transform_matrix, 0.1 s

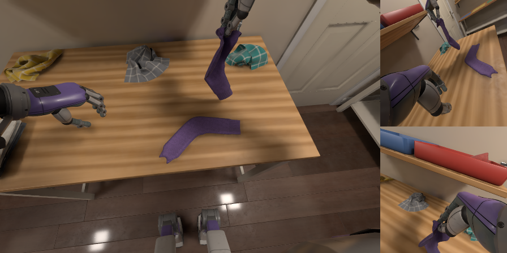R 504 -127 1084, -2 32 -95, 100 8 1, 0, tips 14 37 124, 22 49 125, 4 48 125, -12 47 122. L 379 229 943, 6 -7 -100, -66 74 -9, 29, tips 15 -25 124, 21 -69 125, 4 -69 125, -13 -69 121. Base. Head -6 63. Camera 146 -6 1302, 45 -4 -89, -10 -100 0
right matrix: -0.074 0.997 -0.017 0.504 0.943 0.076 0.323 -0.127 0.324 0.008 -0.946 1.084; gripper: 0.000; thumb: 0.014 0.037 0.124; index: 0.022 0.049 0.125; middle: 0.004 0.048 0.125; ring: -0.012 0.047 0.122
left matrix: -0.746 -0.664 0.062 0.379 -0.666 0.743 -0.067 0.229 -0.002 -0.091 -0.996 0.943; gripper: 0.029; thumb: 0.015 -0.025 0.124; index: 0.021 -0.069 0.125; middle: 0.004 -0.069 0.125; ring: -0.013 -0.069 0.121
base: 0.000 0.000 0.000
head: -0.098 1.100

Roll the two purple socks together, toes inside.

right matrix: 0.052 0.998 0.017 0.498 0.944 -0.055 0.324 -0.140 0.325 -0.001 -0.946 1.086; thumb: 0.019 0.066 0.111; index: 0.019 0.031 0.116; middle: 0.005 0.041 0.121
left matrix: -0.746 -0.664 0.062 0.379 -0.666 0.743 -0.066 0.229 -0.002 -0.091 -0.996 0.942; thumb: 0.015 -0.025 0.125; middle: 0.004 -0.070 0.125
head: -0.098 1.098
